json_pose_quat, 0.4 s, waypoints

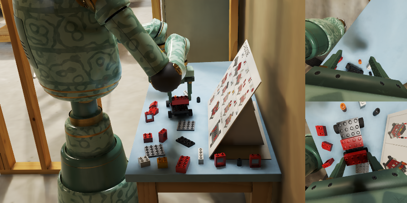R 349 -105 817, 0 1 -100, 94 -34 0, 63. L 357 95 834, 0 1 -100, 100 0 0, 83. Base. Camera -234 -1321 1440, 33 85 -42, 92 -39 -8
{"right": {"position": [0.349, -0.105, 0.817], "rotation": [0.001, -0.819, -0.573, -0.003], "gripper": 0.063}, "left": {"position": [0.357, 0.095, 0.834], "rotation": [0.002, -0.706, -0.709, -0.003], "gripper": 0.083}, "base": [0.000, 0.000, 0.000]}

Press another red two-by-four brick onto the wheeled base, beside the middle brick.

{"right": {"position": [0.349, -0.099, 0.805], "rotation": [0.001, -0.820, -0.572, -0.004], "gripper": 0.053}}
